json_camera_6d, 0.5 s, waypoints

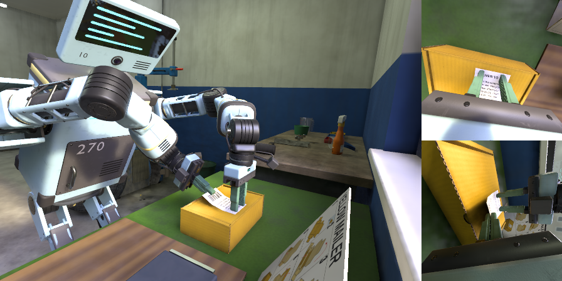R -2 158 691, 72 57 -39, 43 -81 -40, 0. L 78 181 644, -5 98 18, -54 12 -83, 34. Base. Camera 375, 5 -98 -18
{"right": {"position": [-0.002, 0.158, 0.691], "rotation": [0.544, -0.120, 0.831, 0.427, -0.812, -0.397], "gripper": 0.000}, "left": {"position": [0.078, 0.181, 0.644], "rotation": [0.837, 0.138, -0.529, -0.545, 0.120, -0.830], "gripper": 0.034}, "base": [0.000, 0.000, 0.000]}

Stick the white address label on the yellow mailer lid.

{"right": {"position": [-0.006, 0.155, 0.694], "rotation": [0.544, -0.119, 0.831, 0.428, -0.812, -0.397], "gripper": 0.010}, "left": {"position": [0.078, 0.184, 0.645], "rotation": [0.837, 0.139, -0.530, -0.545, 0.120, -0.830], "gripper": 0.034}, "base": [0.000, 0.000, 0.000]}
